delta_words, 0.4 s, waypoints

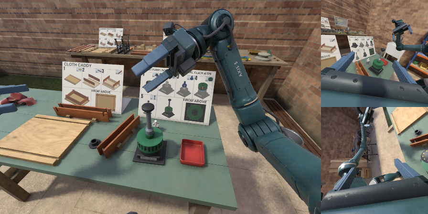R -36 134 292, -80 47 -38, 6 69 72, 110. L -399 198 320, 89 7 46, 46 -2 -89, 110. Base. Camera 1340, 0 59 81, 100 0 0

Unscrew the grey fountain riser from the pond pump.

R left 56 down 48 away 13 tipaway 1 cw 2 tipright 26 L right 0 B500500500
